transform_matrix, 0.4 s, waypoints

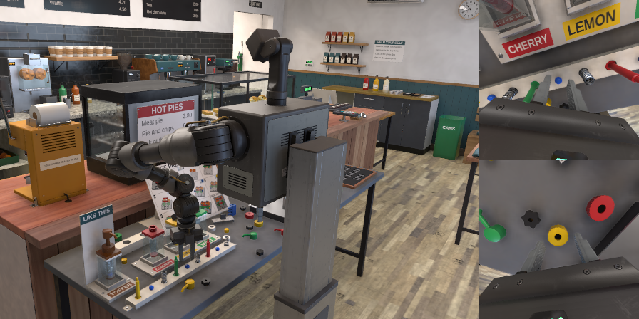R 383 -382 46, 0 0 -100, 70 -71 0, 58. L 332 123 61, 0 0 -100, -43 -90 0, 32. Base. Camera -675 1013 856, 62 -73 -29, -75 -66 3
right matrix: 0.713 0.701 -0.001 0.383 0.701 -0.713 0.002 -0.382 0.001 -0.002 -1.000 0.046; gripper: 0.058
left matrix: 0.902 -0.432 0.004 0.332 -0.432 -0.902 -0.003 0.123 0.005 0.001 -1.000 0.061; gripper: 0.032
base: 0.000 0.000 0.000

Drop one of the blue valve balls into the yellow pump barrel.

right matrix: 0.715 0.699 0.000 0.384 0.699 -0.715 0.002 -0.382 0.001 -0.002 -1.000 0.047
left matrix: 0.904 -0.428 0.005 0.325 -0.428 -0.904 -0.004 0.126 0.006 0.001 -1.000 0.048
base: 0.000 0.000 -0.001
